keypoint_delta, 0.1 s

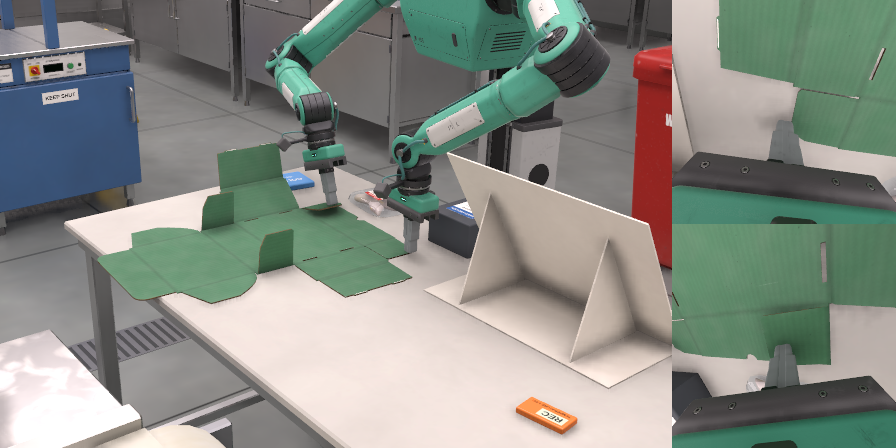R -4 729 1926, 19 94 -28, -53 34 78, 0. L 158 736 1682, 0 100 1, -54 -1 84, 0. Base. Camera 759, 0 38 93, 100 -1 0

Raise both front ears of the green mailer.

R502507498 L502507496500500500500500500 B500500500
